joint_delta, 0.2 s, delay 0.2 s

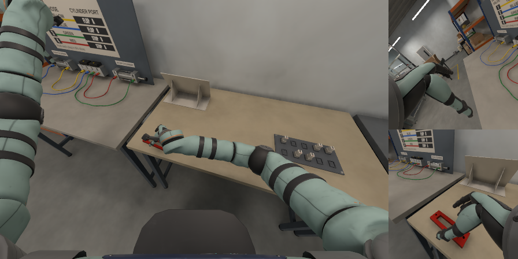R joints 58 9 -65 91 32 -76 134, 455 185 953, 7 66 -74, 99 -12 -1, 46, tips 13 0 105, 13 79 106, 5 37 62. L joints 77 50 -13 46 31 -116 105, 614 580 1231, 19 29 -94, -6 -95 -31, 81, tips 13 10 103, 18 -89 104, 3 -89 105. Torso joints 304. Base. Head 0 47. Camera 108 2 1428, 64 0 -77, 0 -100 0

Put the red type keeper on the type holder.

R512399483360444415644501t500500500i500500500m500500500 L501500500500500499500500t500500500 B500500500
